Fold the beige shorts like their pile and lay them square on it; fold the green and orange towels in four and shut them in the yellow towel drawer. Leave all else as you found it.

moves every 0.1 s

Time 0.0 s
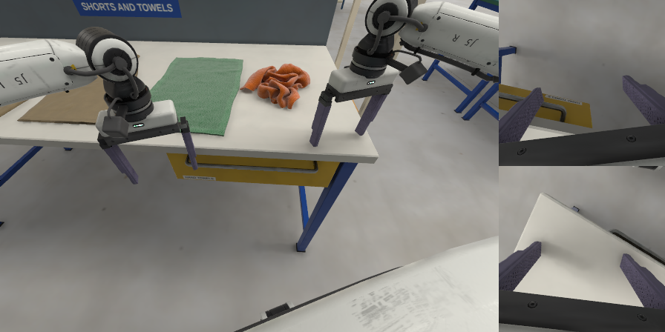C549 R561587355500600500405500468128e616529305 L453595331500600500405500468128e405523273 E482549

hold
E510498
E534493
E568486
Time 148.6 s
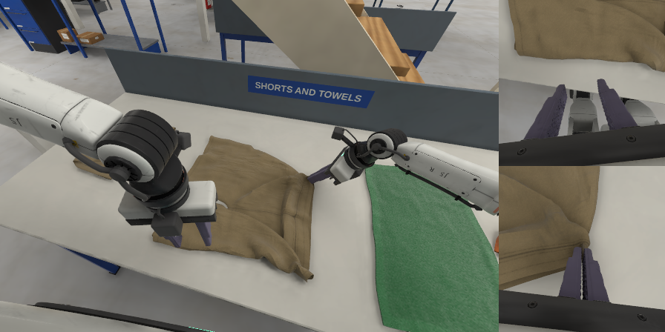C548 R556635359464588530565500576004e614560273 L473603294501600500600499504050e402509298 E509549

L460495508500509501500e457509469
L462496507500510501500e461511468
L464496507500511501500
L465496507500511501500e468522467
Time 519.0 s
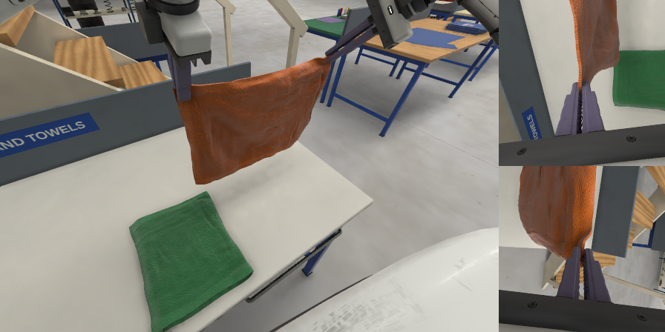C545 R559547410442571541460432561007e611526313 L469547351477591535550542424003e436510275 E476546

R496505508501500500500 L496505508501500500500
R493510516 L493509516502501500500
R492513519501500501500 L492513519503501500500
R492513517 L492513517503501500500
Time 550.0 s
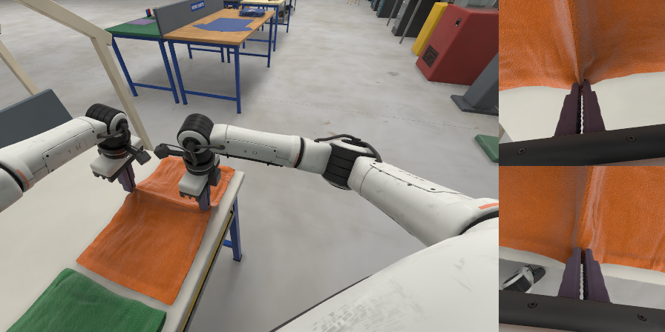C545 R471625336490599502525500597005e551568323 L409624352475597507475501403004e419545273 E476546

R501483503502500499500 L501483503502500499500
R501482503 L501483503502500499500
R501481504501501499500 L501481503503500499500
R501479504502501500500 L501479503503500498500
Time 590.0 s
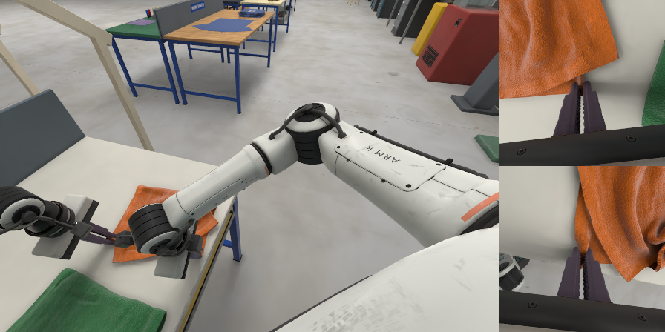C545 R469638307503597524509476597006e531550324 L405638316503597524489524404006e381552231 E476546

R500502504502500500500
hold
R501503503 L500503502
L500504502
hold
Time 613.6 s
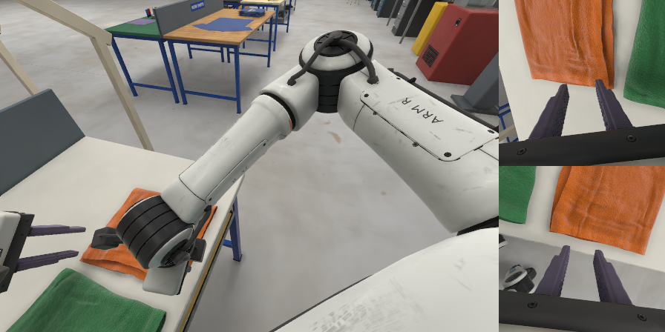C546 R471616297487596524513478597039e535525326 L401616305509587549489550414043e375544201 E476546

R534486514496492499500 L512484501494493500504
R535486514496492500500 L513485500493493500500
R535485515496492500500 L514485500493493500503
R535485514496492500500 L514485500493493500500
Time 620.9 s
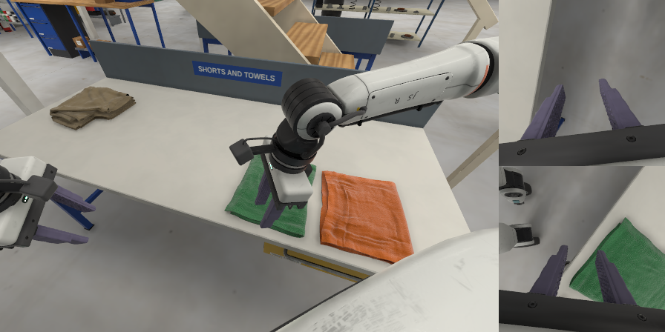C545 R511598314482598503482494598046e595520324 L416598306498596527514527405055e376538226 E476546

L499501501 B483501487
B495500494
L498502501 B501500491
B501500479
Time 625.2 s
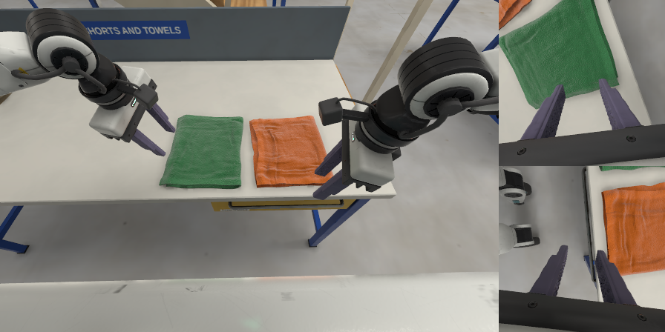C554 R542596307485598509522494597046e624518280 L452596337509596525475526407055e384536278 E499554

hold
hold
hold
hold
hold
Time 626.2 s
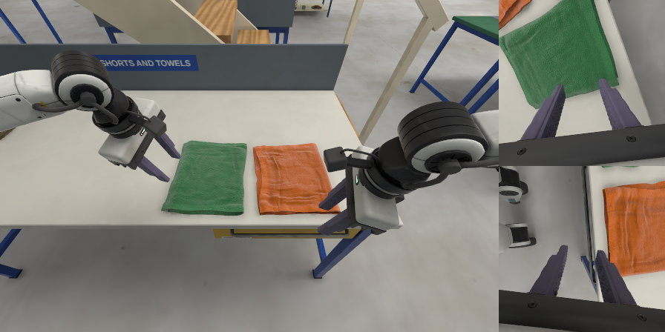C549 R545603304484598513522491597046e626521276 L454597337510596524474526407055e385537278 E500549

R507524494504498501497
R507525494505498501500
R507525494506498501500
R508526494506498501500
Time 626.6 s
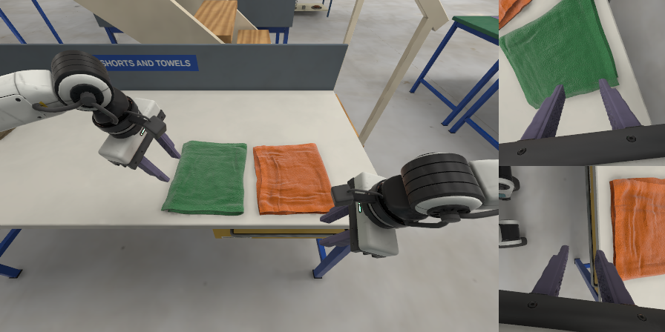C549 R548614301482596520519483597043e630528271 L454597337510596525474526407055e385537278 E500549

R509527495506497501500
R509528495506497502500e510514484
R509528496507497502500
R509527497508497502500e508520480
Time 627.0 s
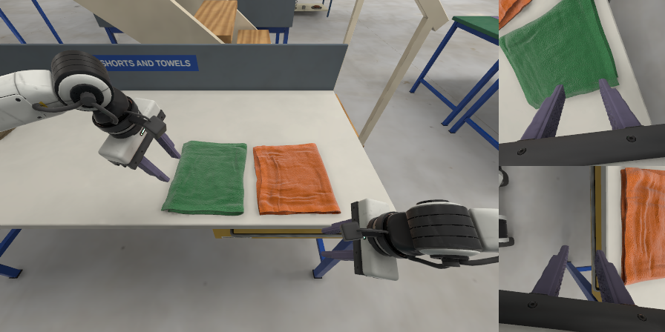C549 R552626299478593528515475595043e634535265 L454597337510596525474526407055e385537278 E500549

R509526499509497502497e508521478
R509524502511496502500e508517477
R508520503512495502500e507515476
R505512502508496501500e506513479
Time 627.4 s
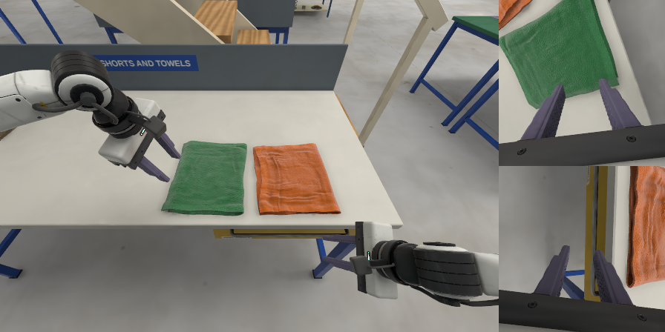C549 R555636300473587541511461591040e638543255 L453597337510596525474526407055e385537278 E500549

Re503512485
Re502510489
hold
Re501508491
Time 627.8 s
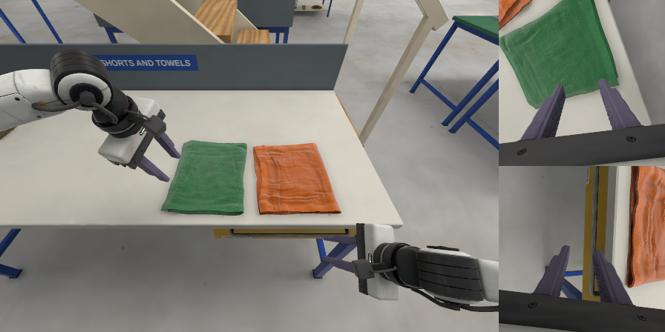C549 R555636300473587542510460591040e639546250 L454597337510596525474526407055e385537278 E500549

hold
Re501508490
Re500509491
Re500509491
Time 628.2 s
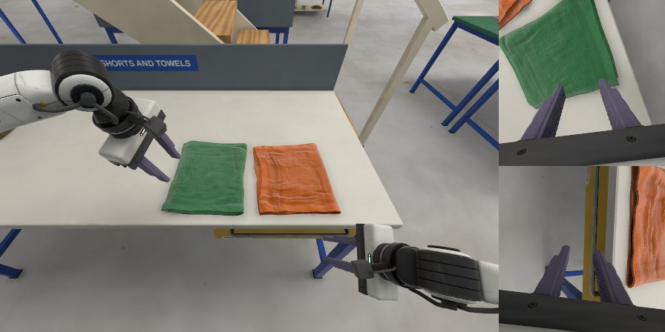C549 R555636300473587541510460591040e639550246 L454597337510596524474526407055e385537278 E500549

Re500508491
Re500508491
Re500508491
Re499509491
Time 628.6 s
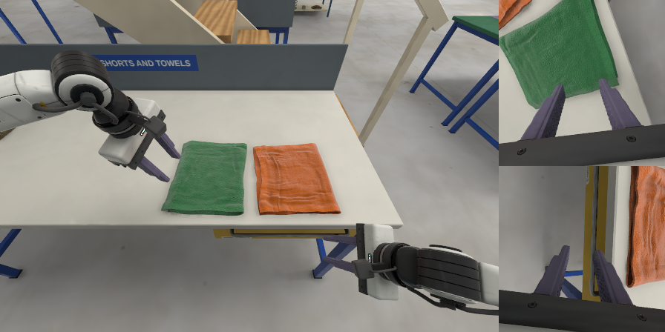C549 R555636300473587541510460591040e639554242 L454597337510596524474526407055e385537278 E500549

Re499509491
Re499510490
Re498511489
Re498511488
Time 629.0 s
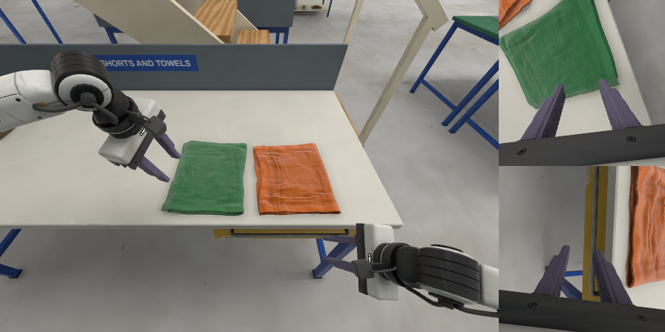C549 R555636300473587541510460591040e638558238 L454597337510596524474526407055e385537278 E500549

Re497513487
Re496514486
Re495515485
Re493518483
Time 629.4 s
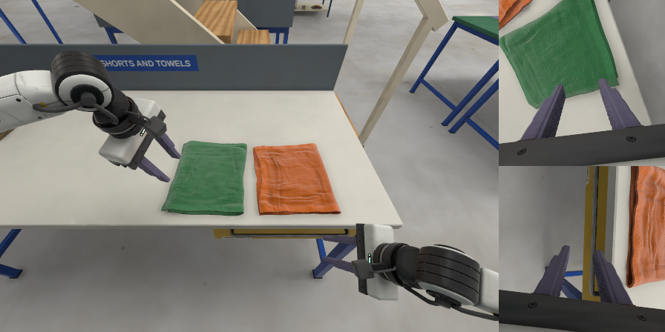C549 R555636300473587541510460591040e636564232 L454597337510596525474526407055e385537278 E500549

Re491520481
Re489521480
Re486523479
Re483525478
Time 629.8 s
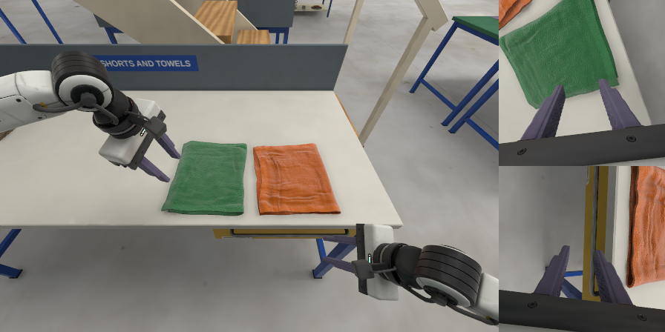C549 R555636300473587541510460591040e631573224 L454597337510596524474526407055e385537278 E500549

Re479527477
Re476528477
Re473527478
R500502501502500500500e474522477
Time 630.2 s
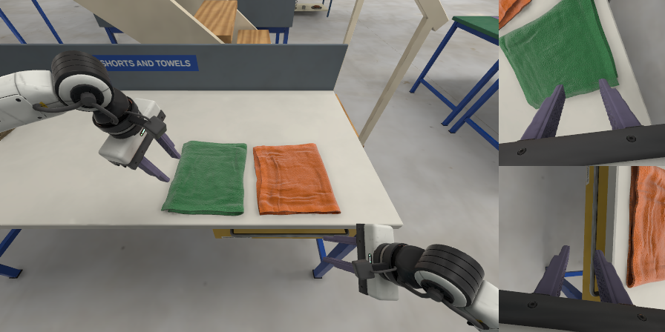C549 R555636300472587542510459591040e621585214 L453597337510596524474526407055e385537278 E500549

R503508503508497502500e486503470
R507515504514494503497
R509516505517493503500
R508514505517493503500
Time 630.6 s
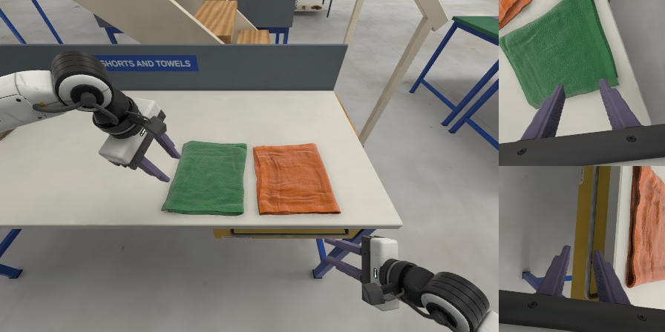C549 R558642302465575555505442582037e619582201 L454597337510596525474526407055e385537278 E500549

R507512505516494504500
R506510505516494504500
R506509505515494503500e511488502
R505508506515494503497e513490510
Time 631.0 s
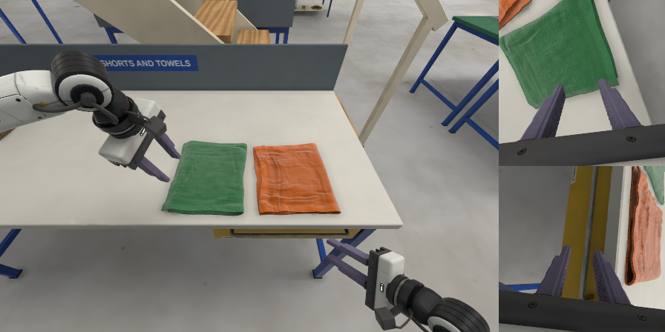C549 R561647304455559567501425567034e624574199 L453597337510596524474526407055e385537278 E500549

R504507506514495503500
R504505507512496503500
R503504508511496502500
R503504508511495502497
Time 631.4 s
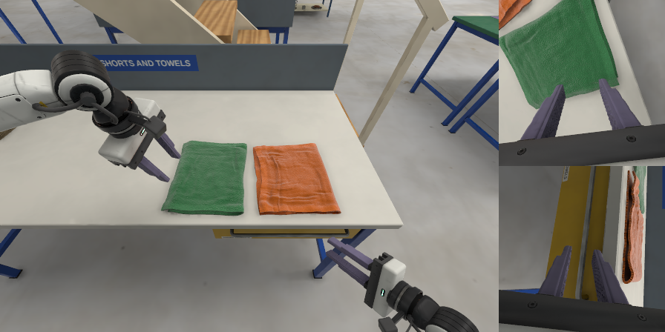C549 R562649307449544574500414552031e629572208 L454597337509596525474526407055e385537278 E500549

R502504507510495502500
R502503506509496502500
R501503506508497502500e501505516
R501503505507497502500
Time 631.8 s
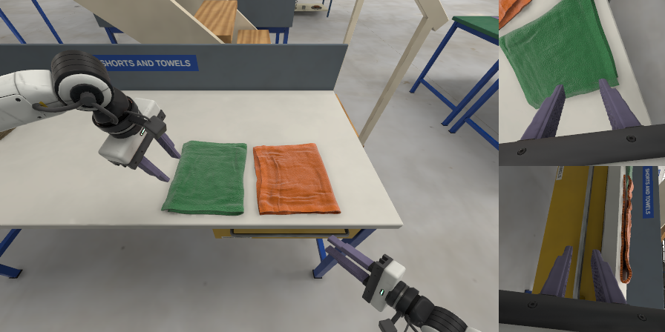C549 R563651310443532576500408540031e630573216 L454597337509596525474526407055e385537278 E500549

R501501503504498501500
hold
hold
hold
R497502505
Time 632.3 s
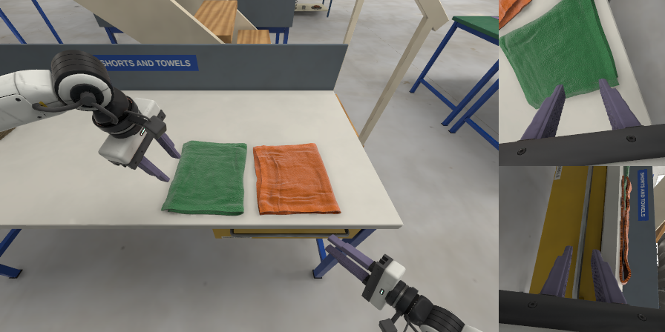C549 R563651310442530576500407538031e630574218 L454597337510596525474526407055e385537278 E500549

R493504509e497507508
R491505512e496509511
R490507513e494511510
R489507514
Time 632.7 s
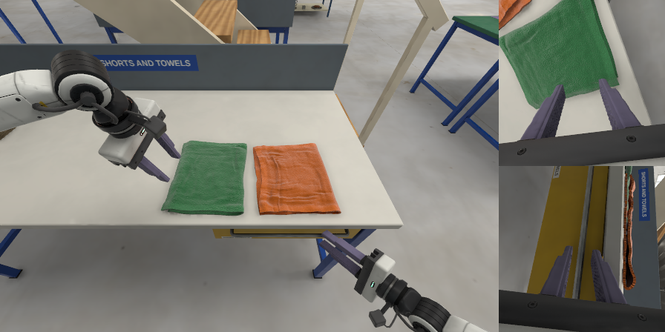C549 R560653315442530576500407537031e628578222 L454597337509596525474526407055e385537278 E500549

R489506515
R491506513
R492505509
R496502505
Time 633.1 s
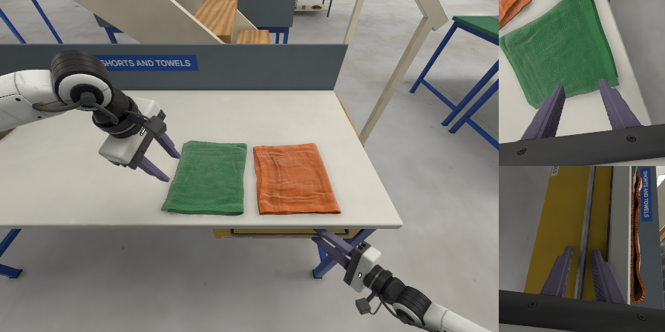C549 R555656320442530576500407537031e625582225 L454597337509596525474526407055e385537278 E500549

hold
hold
hold
R500500500500500500470
hold
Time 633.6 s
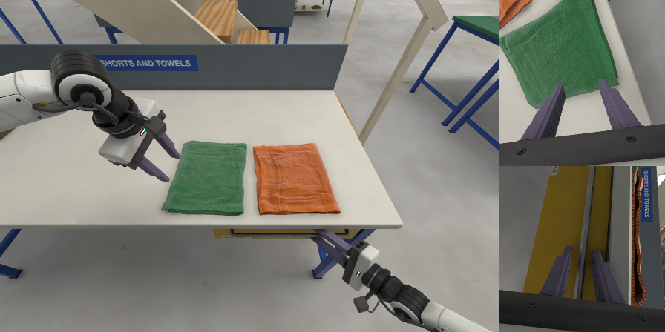C549 R555656320442530576500407538030e625583225 L454597337510596525474526407055e385537278 E500549

hold
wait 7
R501501499
R501501496
R501501494
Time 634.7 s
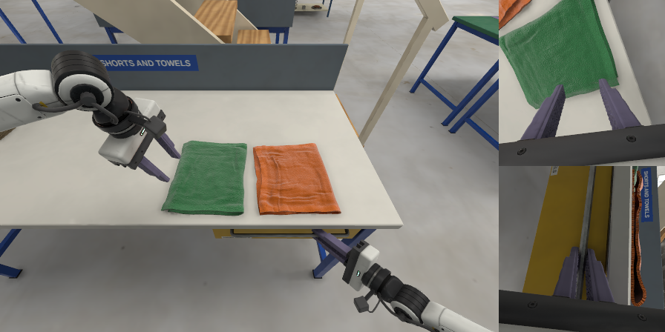C549 R555655320442531576500407537012e625583225 L454597337510596524474526407055e385537278 E500549

R502501492
R502501489
R502501487
R502501485
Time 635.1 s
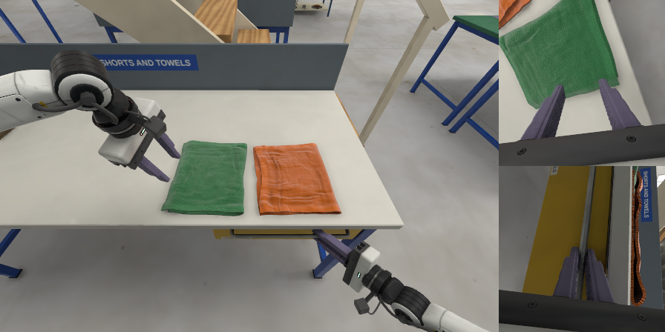C549 R555655319442530576500407537012e625582224 L454597336510597524474526407055e385537278 E500549

R502501485
R503501485
R503501485
R503500485
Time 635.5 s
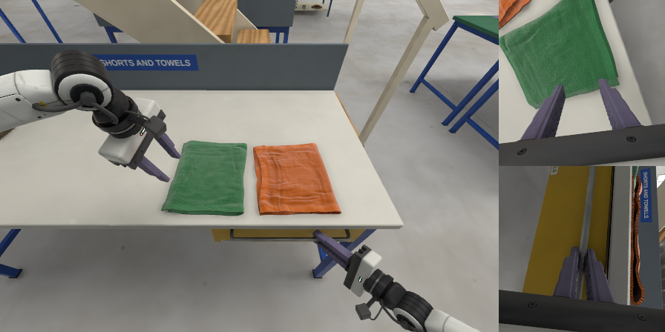C549 R555655317442530576500407537012e625582222 L454597336510597524474526407055e385537278 E500549

R504500485
R504500485
R504501485500500500500
R504501486
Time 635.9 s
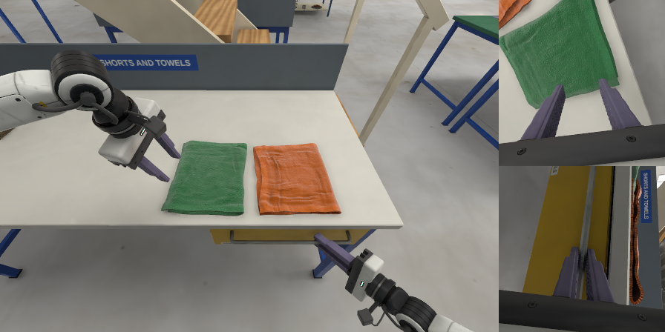C549 R556655314442530576500407537012e626581220 L454597336510597524474526407055e385537278 E500549

hold
hold
hold
R504501485
